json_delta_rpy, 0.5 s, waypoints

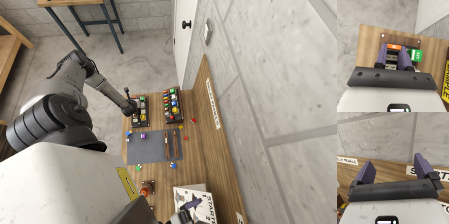R 196 -156 393, 92 -11 38, -19 -97 17, 94. L 227 531 57, 34 62 -71, 88 -48 0, 28. Base. Head 56 69. Camera 191 47 906, 20 30 -93, 83 -56 0

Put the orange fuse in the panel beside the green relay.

{"right": {"position": {"x": 0.1, "y": -0.3, "z": 0.1}}, "left": {"position": {"x": 0.0, "y": 0.1, "z": -0.3}, "rotation": {"roll": -0.1, "pitch": 0.0, "yaw": 0.0}, "grip": 0.46}, "head": {"pan": -0.1, "tilt": 0.0}}
